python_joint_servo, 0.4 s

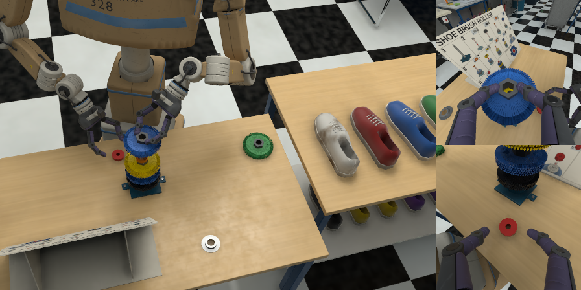R joints 10 26 -59 100 -18 -35 117, 299 -24 47, 36 59 -72, 85 -52 0, 67, tips 0 -42 146, 0 42 147. L joints 12 18 -13 132 -78 -55 166, 394 109 258, 64 -49 -59, -61 -79 -1, 28, tips 0 22 146, 0 -22 146. Torso joints 617. Base. Camera 1205 317 1381, -59 1 -81, -11 99 9
right.servo_j([0.167, 0.454, -1.022, 1.746, -0.314, -0.614, 2.035])
right.gripper.move(0.067)
right.move_thumb(0.000, -0.042, 0.146)
right.move_index(0.000, 0.042, 0.147)
left.servo_j([0.214, 0.309, -0.221, 2.311, -1.366, -0.965, 2.895])
left.gripper.move(0.028)
left.move_thumb(0.000, 0.022, 0.146)
left.move_index(0.000, -0.022, 0.146)
torso.move(0.617)
base.move(0.000, 0.000, 0.000)

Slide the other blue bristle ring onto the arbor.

right.servo_j([0.167, 0.454, -1.022, 1.745, -0.313, -0.613, 2.034])
right.gripper.move(0.068)
right.move_thumb(0.000, -0.043, 0.146)
left.servo_j([0.211, 0.302, -0.234, 2.295, -1.334, -0.970, 2.858])
left.gripper.move(0.013)
left.move_thumb(0.000, 0.011, 0.142)
left.move_index(0.000, -0.006, 0.141)
